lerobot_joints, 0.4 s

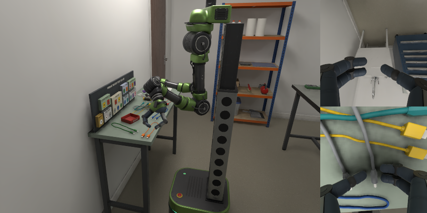R joints 5 -3 101 43 -97 97, 443 -176 860, -3 4 -100, -10 -99 -4, 25, tips 0 -22 129, 12 21 130, -12 21 131. L joints 36 -13 137 -59 -115 -65, 251 519 1051, 13 59 -80, -98 20 -1, 26, tips 0 22 130, 12 -21 131, -12 -21 131. Torso joints 703. Base. Camera -31 1407 1544, 24 -90 -37, -97 -26 0
{"right_j1.pos": 5.5, "right_j2.pos": -2.8, "right_j3.pos": 101.1, "right_j4.pos": 42.5, "right_j5.pos": -97.4, "right_j6.pos": 96.9, "right_grip.pos": 20, "right_thumb_x.pos": 0.0, "right_thumb_y.pos": -21.9, "right_thumb_z.pos": 129.0, "right_index_x.pos": 11.5, "right_index_y.pos": 20.6, "right_index_z.pos": 130.1, "right_middle_x.pos": -11.5, "right_middle_y.pos": 20.6, "right_middle_z.pos": 130.7, "left_j1.pos": 35.9, "left_j2.pos": -12.8, "left_j3.pos": 136.8, "left_j4.pos": -59.2, "left_j5.pos": -114.7, "left_j6.pos": -64.8, "left_grip.pos": 21, "left_thumb_x.pos": 0.0, "left_thumb_y.pos": 22.1, "left_thumb_z.pos": 129.6, "left_index_x.pos": 11.5, "left_index_y.pos": -21.0, "left_index_z.pos": 131.1, "left_middle_x.pos": -11.5, "left_middle_y.pos": -21.0, "left_middle_z.pos": 131.1, "t1.pos": 702.7, "forward.pos": 0.0, "left.pos": 0.0, "turn_left.pos": 0.0}

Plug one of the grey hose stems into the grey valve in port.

{"right_j1.pos": 5.6, "right_j2.pos": -2.7, "right_j3.pos": 100.5, "right_j4.pos": 42.5, "right_j5.pos": -97.2, "right_j6.pos": 96.6, "right_grip.pos": 13, "right_thumb_x.pos": 0.0, "right_thumb_y.pos": -17.9, "right_thumb_z.pos": 129.9, "right_index_x.pos": 11.5, "right_index_y.pos": 16.6, "right_index_z.pos": 131.1, "right_middle_x.pos": -11.5, "right_middle_y.pos": 15.5, "right_middle_z.pos": 130.6, "left_j1.pos": 35.8, "left_j2.pos": -12.7, "left_j3.pos": 136.7, "left_j4.pos": -59.3, "left_j5.pos": -114.8, "left_j6.pos": -64.8, "left_grip.pos": 21, "left_thumb_x.pos": 0.0, "left_thumb_y.pos": 21.7, "left_thumb_z.pos": 129.6, "left_index_x.pos": 11.5, "left_index_y.pos": -21.2, "left_index_z.pos": 131.2, "left_middle_x.pos": -11.5, "left_middle_y.pos": -21.2, "left_middle_z.pos": 131.2, "t1.pos": 702.3, "forward.pos": -0.1, "left.pos": 0.1, "turn_left.pos": 0.0}
